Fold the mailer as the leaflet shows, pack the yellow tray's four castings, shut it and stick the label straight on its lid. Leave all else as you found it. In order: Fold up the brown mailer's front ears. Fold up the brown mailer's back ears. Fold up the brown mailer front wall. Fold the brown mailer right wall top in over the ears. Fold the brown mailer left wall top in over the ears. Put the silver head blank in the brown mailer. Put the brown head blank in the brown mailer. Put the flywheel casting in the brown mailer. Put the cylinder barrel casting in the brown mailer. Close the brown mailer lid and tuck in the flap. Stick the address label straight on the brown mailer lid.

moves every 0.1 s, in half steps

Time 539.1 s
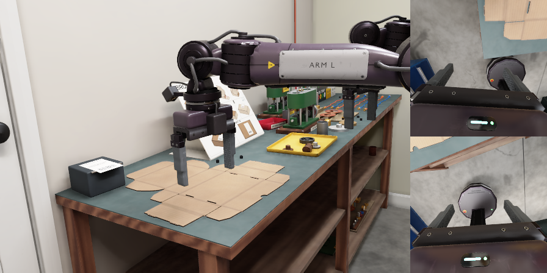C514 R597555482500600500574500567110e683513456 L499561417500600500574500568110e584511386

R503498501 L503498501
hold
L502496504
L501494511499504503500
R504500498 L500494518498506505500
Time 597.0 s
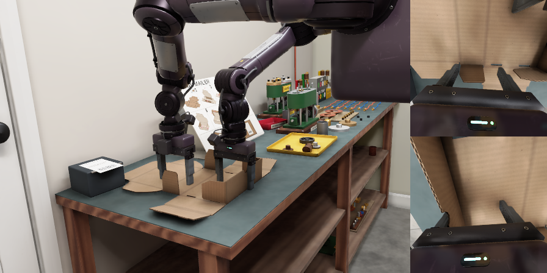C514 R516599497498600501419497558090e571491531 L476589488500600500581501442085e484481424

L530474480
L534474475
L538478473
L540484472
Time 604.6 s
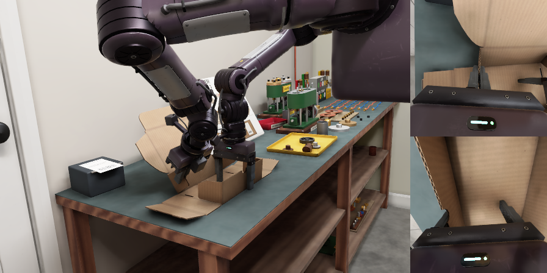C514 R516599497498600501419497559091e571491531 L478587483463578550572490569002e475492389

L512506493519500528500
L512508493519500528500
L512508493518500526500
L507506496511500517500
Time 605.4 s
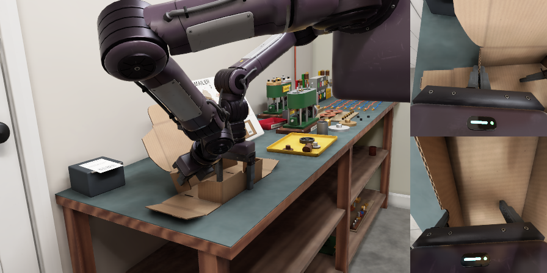C514 R516599497498600501419497559090e571491530 L479588483456571555572491569002e476497385

L491498509480502474500
L491500509480502474500
L490500507479500473500
L490502507479500473500
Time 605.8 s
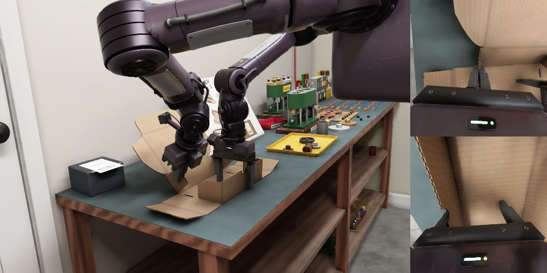C514 R516599497498600502419497559090e571491530 L477587484474587542570487571002e476496387

L490504507480502474500
L492504506481502476500
L494506505483502480500e502490546
L497504504490502489500
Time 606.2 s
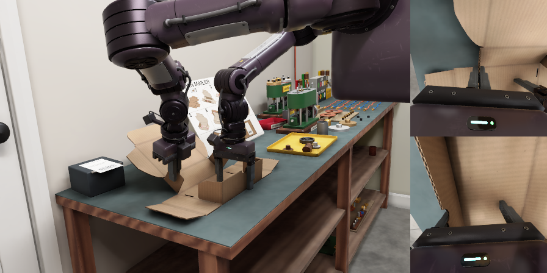C514 R516599497498600502419497559090e571491530 L475587486491595530567484573002e476494395

hold
L503504501498502501500
hold
hold
L502504499498502501518
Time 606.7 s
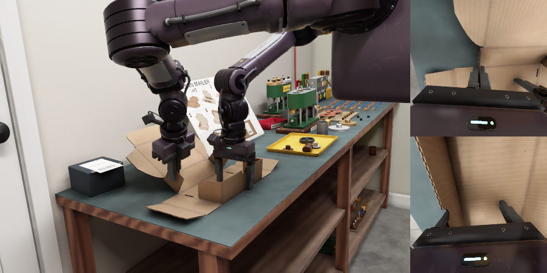C514 R516599497498600501419497559090e571491531 L474587486491595529567484573002e476494396

hold
hold
hold
hold
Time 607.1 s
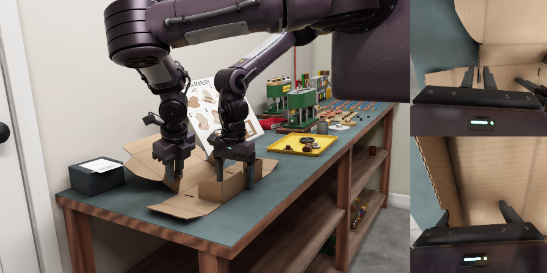C514 R516599497498600501419497559090e571491531 L475587486491595529567485572020e476494397

hold
L501500502
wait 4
L501500502
L499500503
hold
hold
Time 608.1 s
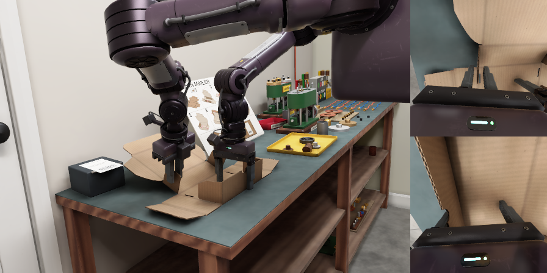C514 R516599497498600501419497559090e571491531 L475587486491595529567485572020e476494397

hold
R510522497497500495497 L503464492500504500540
L505432484498508501540
L502446487496520502540
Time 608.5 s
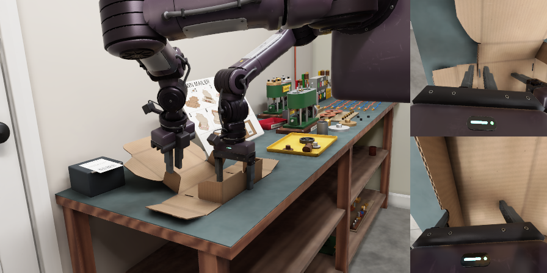C514 R516599497498600501419497559090e571491531 L475578484492595529571486569020e475490394

L500478496493532504540
L496492502491536505540
L495492503492536502540
L496492502492536502540e501482520
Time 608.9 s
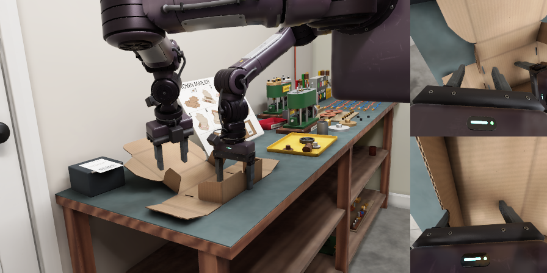C514 R516599497498600502419497559088e571491530 L474576484497597525588491547066e475487396

L498494501491536505500e502480526
L499494503491536505500
L499496503493536504500
L499498503493536504500
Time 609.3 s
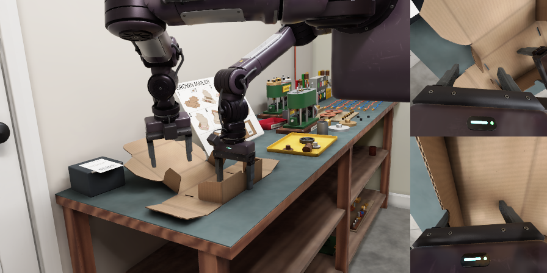C514 R516599497498600502419497559088e571491530 L474575484500598519598496521084e476483400

L499498503493536504500
L502498504493538504500
L504500503490536503500
L504502503490536503500
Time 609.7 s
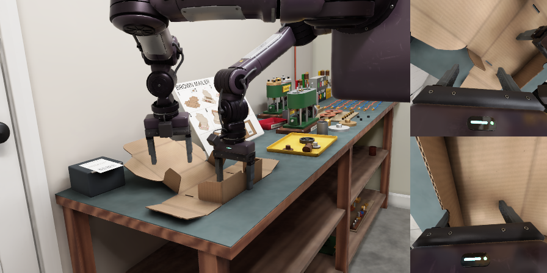C514 R516599497498600502419497559088e571491530 L474575485502599512600499493084e477481406

L504504503493536504500e511486533
L505504502493536504500
L505504502491536505500
L504506503493536504500
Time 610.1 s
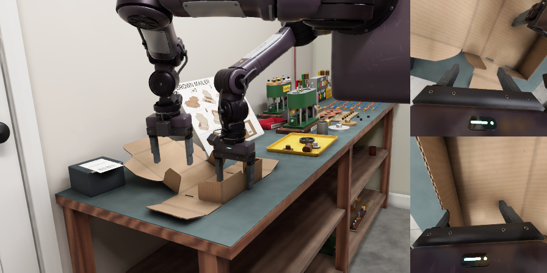C514 R516599497498600502419497559088e571492531 L475576485502600506594501465084e479478412

L503512501493536504500
L504534503493536504500
L505554502493534504500
L508540498495520503500
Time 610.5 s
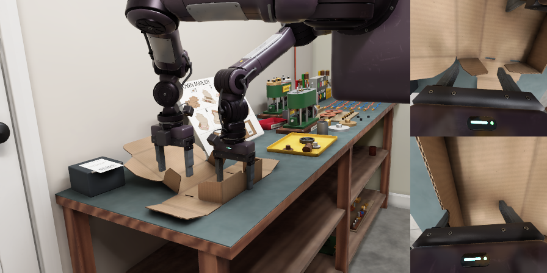C514 R516599497498600502419497559088e571492530 L476584485500600500581500442084e481480419

L512510493498506501500
L521494484
L529488478
L534492475
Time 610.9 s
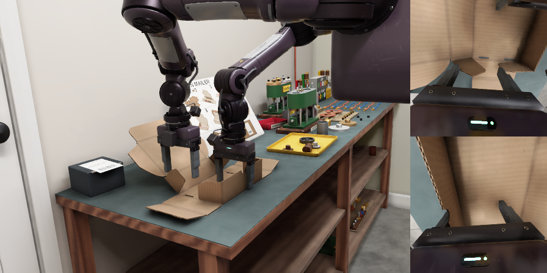C514 R516599497498600502419497558088e571492530 L481582482499600501581501441085e480480416

L535500477e495496487
L537506476e497496490
L540514477
L538520478
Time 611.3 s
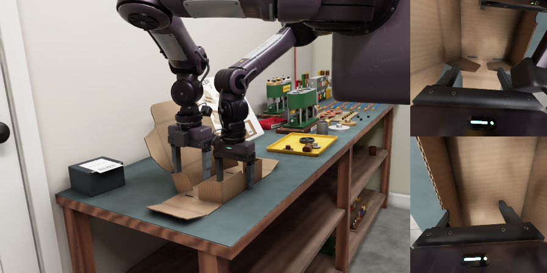C514 R516599497498600502419497558088e571492531 L488582477498600501581502441085e479478412

L534524480
L523522488
hold
hold
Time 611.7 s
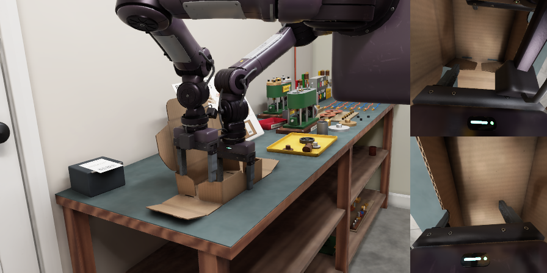C514 R516599497498600502419497558088e571492531 L491583476498600501581502441084e479479411

hold
R504512500 L506524495497500495480
R498502501 L505530493
R496488502e492490493
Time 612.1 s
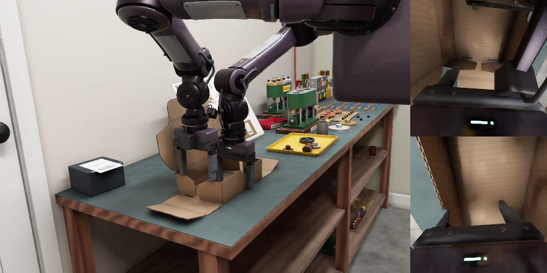C514 R516598497498600501419498558087e570492530 L491584476498600502581502441082e479480411

R496474502e496478497
R500454500 L503526494
R506442495
R507430496499500498500
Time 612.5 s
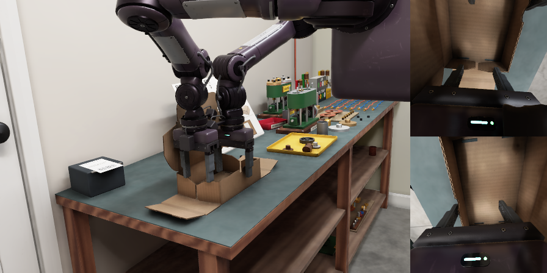C514 R516588497500600500419500558087e571486531 L491584476501600500581499441065e479479412

R504426495
R502452499
hold
hold
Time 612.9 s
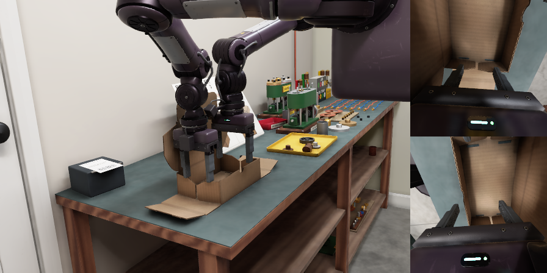C514 R516579497500600500419500558087e573481533 L491584476501600500581499441065e479479412

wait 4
R499500498
hold
hold
hold
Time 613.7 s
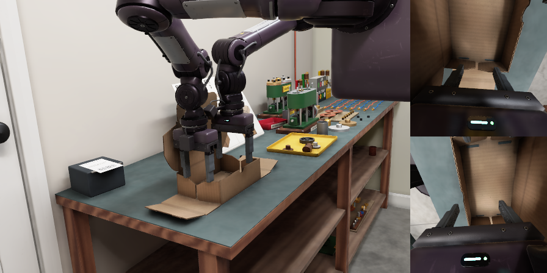C514 R516579497500600500419500558087e573481533 L491584476501600500581499441065e479479412

R515498524500514500463 L501524493499500503500
R530496548500530500500
R536496556500536500500
R537496553500536500500e544494529
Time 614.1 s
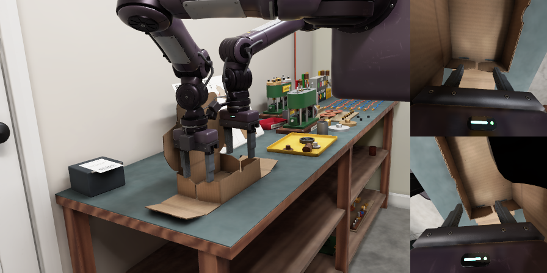C514 R522579507500600500433500575064e580481538 L491584476501600500581499441065e479479412

R535496554500536500500
R532494553500534500500
R534496552500534500500
R534496552500534500500
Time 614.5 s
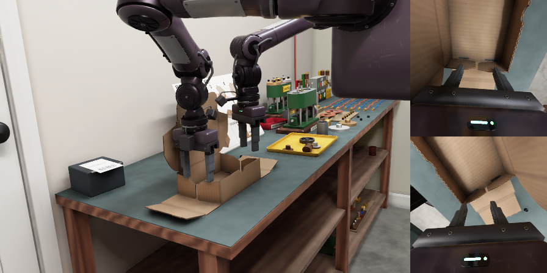C514 R530578519500600500456500590050e591480544 L491584476501600500581499441065e479479412

R531500549500534500500
R526504545500534500500
R521508541501536497500
R518512538501536497500
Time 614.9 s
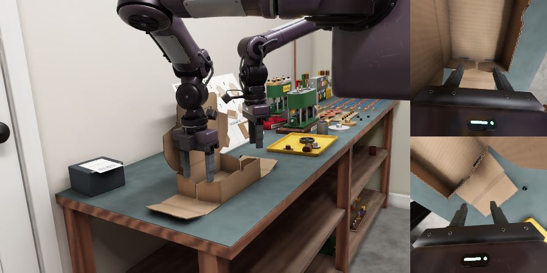C514 R536579529500600500482500598050e600482547 L491584476500600500581499441065e479479412

R517514536500534500500
R518514538501534502500
R517512536500534500500e518504504 Le502514504
R517512536500534500500e514504506
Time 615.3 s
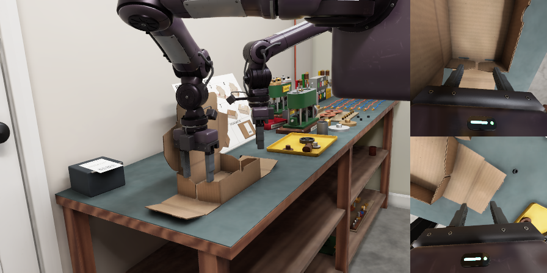C514 R540582537500600499509501600050e606484549 L491584476500600499581499441065e479479412

R515512537500536500500e515506503
R517514536500536500500
R517514536502534499500
R517514536502534499500
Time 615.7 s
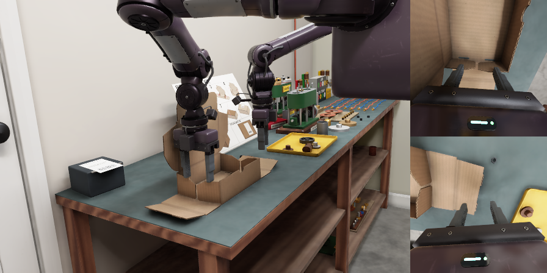C514 R544585546500600500535500594050e610485549 L491584476500600499581499441065e479479412

R515512537500534500500
R515518533500534500500
R512532527500528500500
R511542521500518500500
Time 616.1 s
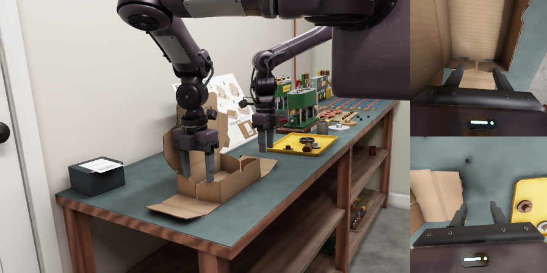C514 R547591553500600499556500583050e613488550 L491584476500600499581499441065e479479412

R506530511500510500500
hold
hold
hold
hold
